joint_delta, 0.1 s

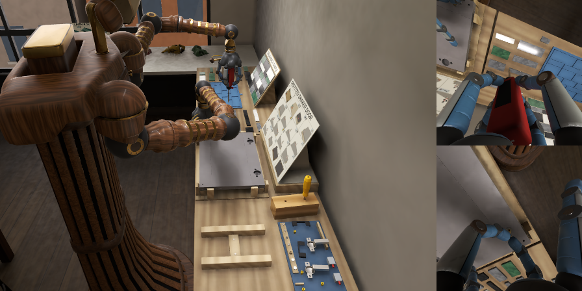R joints -26 71 -85 73 70 -89 5, 425 402 91, 0 0 -100, -6 100 0, 2, tips 0 -11 163, 139 0 163, 0 11 163, -139 0 164. L joints 79 103 -100 90 103 -81 -25, 618 644 282, -2 0 -100, -83 56 1, 39, tips 0 30 177, 30 0 178, 0 -28 177, -28 0 177. Torso joints 401. Base. Camera 181 -1121 1097, 17 80 -57, 98 -21 -1

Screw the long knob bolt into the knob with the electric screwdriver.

R500498499499498502499498t500502499i503500498m500498499r497500497 L500501501500500499500485t498475486i459503471m505532481r537499477 B500500500
